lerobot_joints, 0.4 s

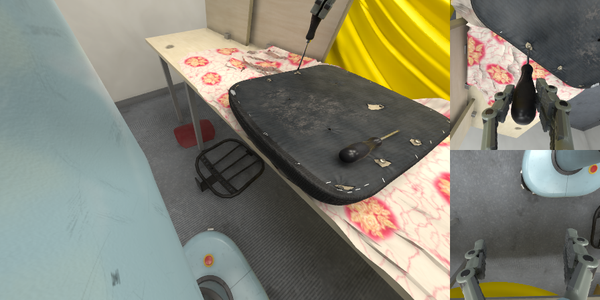R joints -24 0 133 0 -105 0, 217 -241 718, 0 0 -100, 0 100 0, 104. L joints 78 8 30 -15 -105 101, 675 398 991, -3 29 -96, -92 -38 -9, 33. Torso joints 409. Camera 117 63 1078, 34 52 -78, 83 -55 0
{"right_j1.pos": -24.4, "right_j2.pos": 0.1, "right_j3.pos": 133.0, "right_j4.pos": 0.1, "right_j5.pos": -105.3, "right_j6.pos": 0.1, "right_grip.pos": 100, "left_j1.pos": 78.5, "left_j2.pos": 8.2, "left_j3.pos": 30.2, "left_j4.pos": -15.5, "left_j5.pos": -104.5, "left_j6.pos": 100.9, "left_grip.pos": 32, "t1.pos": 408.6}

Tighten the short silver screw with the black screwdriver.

{"right_j1.pos": -24.5, "right_j2.pos": 0.1, "right_j3.pos": 133.0, "right_j4.pos": 0.1, "right_j5.pos": -105.3, "right_j6.pos": 0.1, "right_grip.pos": 100, "left_j1.pos": 78.6, "left_j2.pos": 8.1, "left_j3.pos": 29.6, "left_j4.pos": -15.5, "left_j5.pos": -104.0, "left_j6.pos": 101.1, "left_grip.pos": 0, "t1.pos": 408.6}
